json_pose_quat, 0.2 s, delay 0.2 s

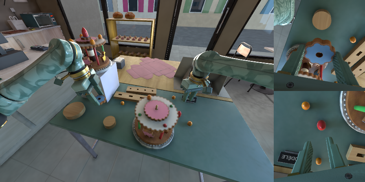R 534 -273 159, 0 0 -100, -20 98 0, 27. L 480 173 220, 0 -24 -97, 100 0 0, 53. Base. Head 0 41. Camera 169 0 536, 75 0 -66, 0 -100 0
{"right": {"position": [0.534, -0.273, 0.159], "rotation": [0.001, 0.101, -0.995, 0.002], "gripper": 0.027}, "left": {"position": [0.480, 0.173, 0.220], "rotation": [0.088, 0.701, 0.702, -0.087], "gripper": 0.053}, "base": [0.000, 0.000, 0.000], "head": [-0.002, 0.719]}

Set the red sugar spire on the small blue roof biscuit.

{"right": {"position": [0.535, -0.271, 0.137], "rotation": [0.002, 0.108, -0.994, 0.001], "gripper": 0.037}, "left": {"rotation": [0.089, 0.701, 0.702, -0.087], "gripper": 0.051}}
